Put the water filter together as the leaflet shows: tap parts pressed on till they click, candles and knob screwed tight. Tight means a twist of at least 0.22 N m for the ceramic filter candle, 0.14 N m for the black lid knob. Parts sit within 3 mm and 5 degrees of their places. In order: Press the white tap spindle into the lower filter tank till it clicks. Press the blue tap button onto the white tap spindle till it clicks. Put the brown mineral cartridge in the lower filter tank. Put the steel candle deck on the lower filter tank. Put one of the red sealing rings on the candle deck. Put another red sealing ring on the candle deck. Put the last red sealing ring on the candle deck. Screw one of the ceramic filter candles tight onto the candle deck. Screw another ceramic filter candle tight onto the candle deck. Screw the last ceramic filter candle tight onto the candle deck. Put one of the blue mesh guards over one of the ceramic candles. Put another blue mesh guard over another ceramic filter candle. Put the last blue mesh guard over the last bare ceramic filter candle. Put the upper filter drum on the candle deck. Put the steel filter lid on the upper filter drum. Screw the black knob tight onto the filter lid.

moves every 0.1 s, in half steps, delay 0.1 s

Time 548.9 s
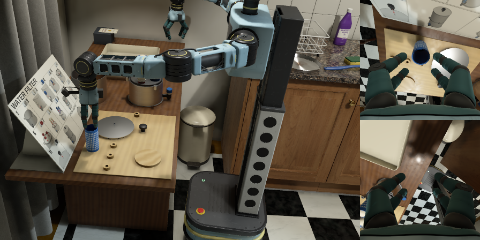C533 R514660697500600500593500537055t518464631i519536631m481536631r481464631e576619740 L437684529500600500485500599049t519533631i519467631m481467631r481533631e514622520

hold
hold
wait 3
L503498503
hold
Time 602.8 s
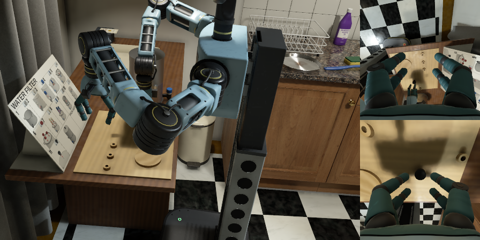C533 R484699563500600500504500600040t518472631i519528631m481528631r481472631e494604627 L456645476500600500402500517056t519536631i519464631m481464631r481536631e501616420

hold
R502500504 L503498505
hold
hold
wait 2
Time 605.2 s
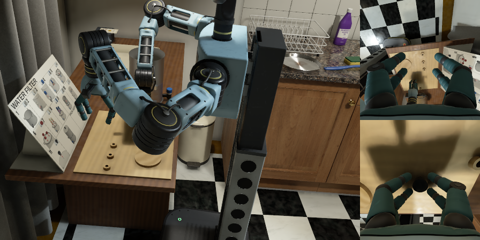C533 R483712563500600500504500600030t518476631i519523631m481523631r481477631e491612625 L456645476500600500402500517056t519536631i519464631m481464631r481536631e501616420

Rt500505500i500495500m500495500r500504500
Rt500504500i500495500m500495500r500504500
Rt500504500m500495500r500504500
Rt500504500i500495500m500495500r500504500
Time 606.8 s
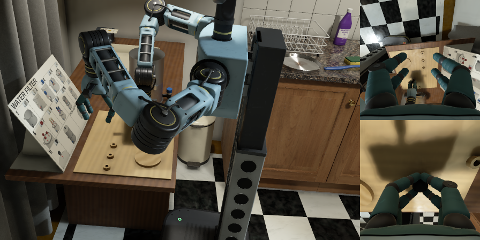C533 R483709563500600500504500600000t519494629i519508630m481511630r481489630e492611625 L456646479500600502401500514048t519532631i519468631m481468631r481532631e500616420

R502384513500492500500i500496499m500495499r500504499e536434535 L516504626527462486500t500496500i500505500m500505500r500495500e449494535
R502372520500486500500t499503499i500494498m500495499r500505499e546434544 L519504647533454483500t500496500i500505500m500505500r500495500
R501368530498482499500t499505498i500493497m500494498r500506498e557440551 L520504659535450480500t500496500i500505500m500506500r500495500
R500370540501474498500i500492497 L522504663536450476500t500496500i500505500m500506500r500495500
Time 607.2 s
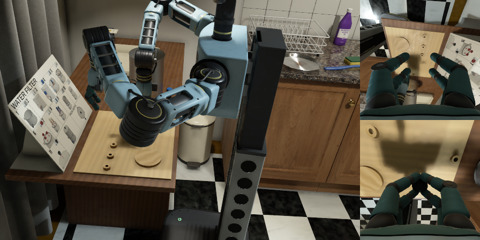C533 R483690565499600500499500600000t519494630i519508630m481509630r481490630e497600630 L458646499506598517400507493038t519527631i519473631m481473631r481527631e492615426

R502374554501464498500m500493497r500507497 L521506664536450473500t500496500i500505500m500506500r500495500
R500376571501450498500 L521506664536450470500t500496500i500505500m500506500r500495500
R501382592501436498500 L522508666534450469500t500496500i500505500m500506500r500495500
R500392615501422498500 L522506666534452466500t500496500i500505500m500506500r500495500
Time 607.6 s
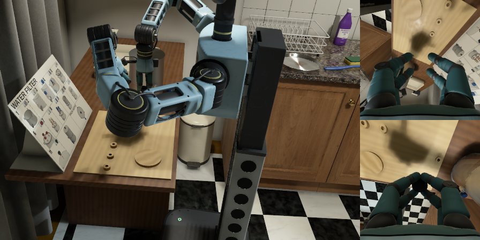C533 R483672573499600500482500598000t520494630i519509630m481509630r481489630e509593641 L462647523512593535407523471029t519523631i519478631m481479631r481522631e482616436

R498408635501408498500 L522506666534454463500t500496500i500505500m500506500r500495500
R498428651501396498500e613546577 L522506666532456462500t500496500i500505500m500506500r500495500e453520583
R499444659503390500500 L522508666531458458500t500496500i500505500m500506500r500495500e456520589
R498456663503386500500 L521508664529458456500t500496500i500505500m500506500r500495500e462528594
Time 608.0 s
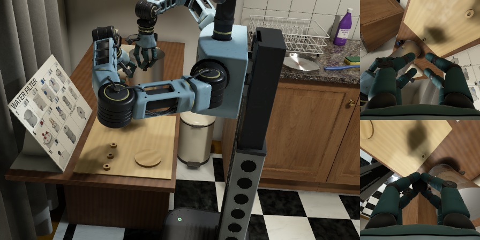C533 R482655596500600499432501574000t520494630i519509631m481509630r481489630e528598656 L466648554519581556427550453017t519517631i519484631m481486631r481516631e473619449

R499462662504388498500 L520508661530460455500t500496501i500505500m500506500r500495500e468532596
R499466653504394498500 L520508661530462452500t500496501i500505500m500506500r500495500e476542600
R500472633506406500500 L520510659530464452500t500495500i500505500m500505500r500495500
R500476605503426500500 L520508650527468452500t500494500i500505500r500495500
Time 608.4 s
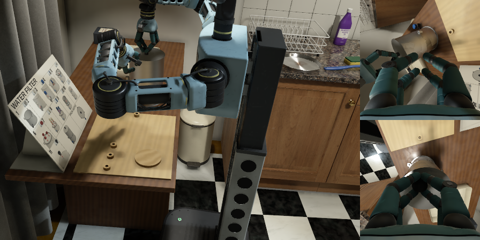C533 R482648622500600498402500520000t520494630i519509631m481509630r481489630e544607663 L469650582525566571454573449007t519512632i519489631m481493631r481510631e468624465

R500482574503448500500 L518506633523472457500t500494500i500505500r500495500
R500490540503470500500 L514504604518478466500t500495500i500504500r500495500
L511506580515484476500t500494497i500509496m500511495r500490495
Rt499504498i500493497m500495498r500506498 L512510560t500484491i500524486m500525485r500474485
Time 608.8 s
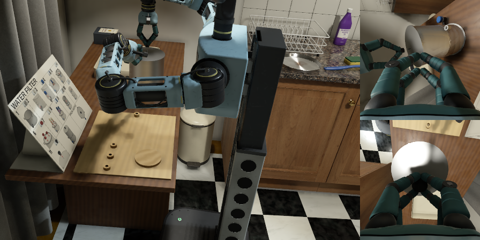C533 R482646635500600499400500491000t520494630i519509631m481509630r481489630e549611664 L472650604528551582481586453000t519507632i519493632m481494632r481507632e467630481

R501498498503500500500t499503499i500494498m500496499r500505499 L514516551t500474483i500537472m500538470r500462471
L515518547t500471479i500541464m500542462r500458463
Rr500505498 L513516540t500472480
Rt498504498
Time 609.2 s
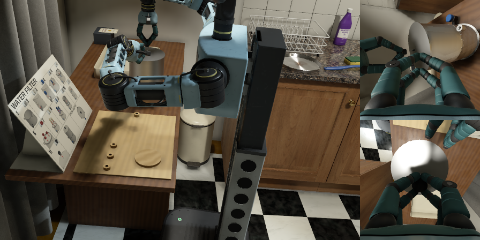C533 R482646635500600500400500491000t520493631i519509631m481509630r481489631e549611664 L475653613527547584485588455000t519504630i519495631m481496631r481505631e468632490

R503498497 L505504510
L503500500500500500500
hold
hold
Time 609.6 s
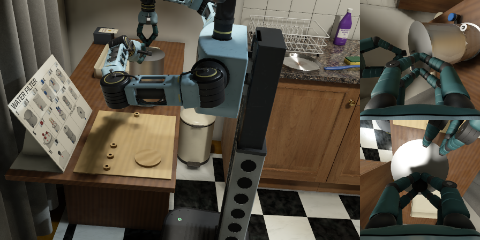C533 R482646635500600500400500491000t520494630i519509631m481509630r481489630e549611664 L475654615527547584485588455000t519504630i519495631m481496631r481505631e468633493

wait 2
R503498497
R502498494 L502498494
hold
L502500494
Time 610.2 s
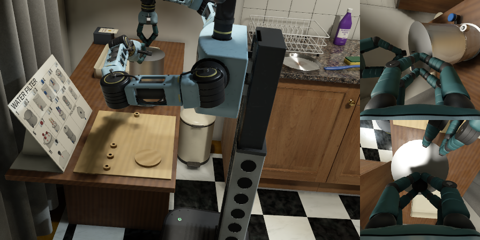C533 R482646635500600500400500491000t520494630i519509631m481509630r481489630e549611664 L475654615527547584485588455000t519504630i519495631m481496631r481505631e468633493

hold
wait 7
R503500497500498500500
R503506497500486500500
R503516497500476500500
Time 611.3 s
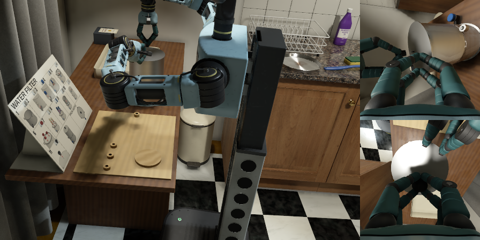C533 R482646634500600500400500491000t520494630i519509631m481509630r481489630e549611664 L475654615527547584485588455000t519504630i519495631m481496631r481505631e468633492

R501520498500474500500
R501522498500480500500
R501522498
R503522497
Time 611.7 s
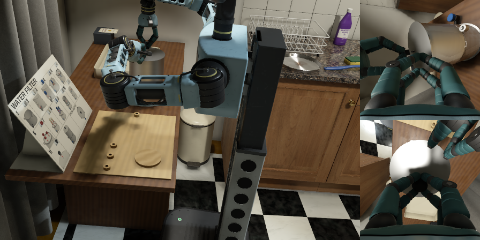C533 R482649634501600500402500478000t520494630i519509631m481509630r481489630e550612664 L475654615527547584485588455000t519504630i519495631m481496631r481505631e468633492

R503516497
R503512497
hold
hold
